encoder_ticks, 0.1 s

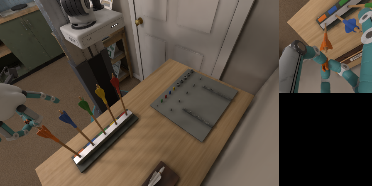R joints 47 37 77 0 67 -46, 491 -460 377, 0 1 -100, 100 -3 0, 8, tips 0 -11 132, 89 -29 145, 7 9 133, -8 10 132, -89 -29 145. Torso joints 829. Base. Camera 889 -357 718, -50 41 -76, 72 68 -11
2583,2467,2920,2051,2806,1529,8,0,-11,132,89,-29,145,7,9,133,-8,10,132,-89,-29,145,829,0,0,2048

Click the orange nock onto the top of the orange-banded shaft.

2583,2466,2924,2051,2803,1529,0,0,-6,128,89,-29,145,3,5,128,-5,7,129,-89,-29,145,829,0,0,2048
